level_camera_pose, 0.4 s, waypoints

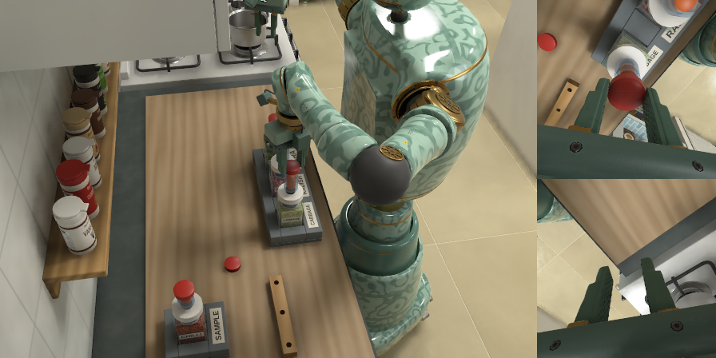R -8 795 1367, -1 100 0, -97 -1 26, 32. L 49 810 841, 1 100 -1, 87 0 50, 37. Base. Camera 1037, 0 71 70, 100 0 0
R498699592499600500403499526032 L512703460501600499587500550037 B500500500

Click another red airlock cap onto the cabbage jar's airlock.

L512704460501600499587500550020
